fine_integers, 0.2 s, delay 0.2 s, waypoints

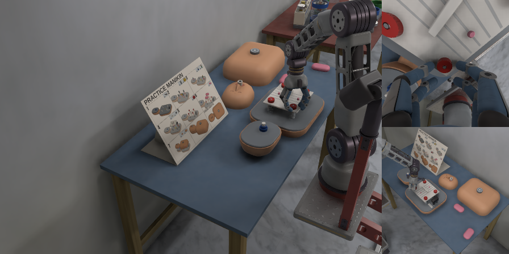R 598 -226 118, -13 14 -98, -74 -67 0, 41, tips 19 -28 147, 18 28 147, -18 24 146, -18 -24 146. Base. Camera 129 1196 1108, 47 -65 -60, -83 -55 -5
59770,-22643,11775,-27945,12402,2676,4075,1854,-2848,14670,1842,2827,14666,-1842,2400,14582,-1842,-2440,14635,0,0,0

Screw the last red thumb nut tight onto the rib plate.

59213,-23974,11775,-31452,-1607,3041,3693,1793,-2665,14642,1842,2641,14667,-1842,2560,14691,-1842,-2571,14679,1,-56,0
